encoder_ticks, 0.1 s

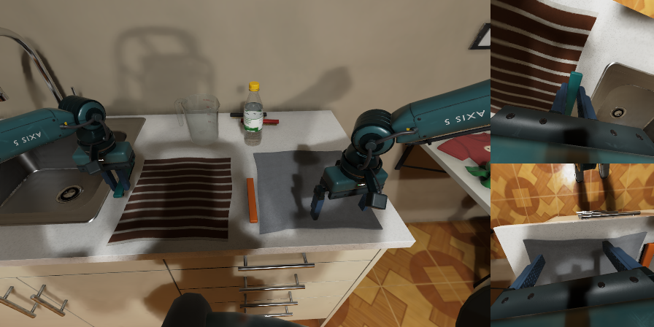R joints -50 128 26 119 -81 54 -129, 383 -293 985, 0 0 -100, 0 100 0, 110. L joints 85 31 -95 66 -91 81 -149, 577 213 971, 0 0 -100, 8 100 0, 19. Torso joints 478. Base. Head -12 42. Camera 111 -17 1413, 73 -15 -67, -21 -98 0
1484,3504,2347,3403,1127,2658,575,110,3013,2396,965,2800,1013,2972,353,19,478,0,0,2048,1912,2525

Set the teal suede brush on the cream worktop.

1484,3504,2346,3403,1127,2658,575,110,3016,2386,966,2805,1013,2976,424,16,478,0,0,2048,1914,2525
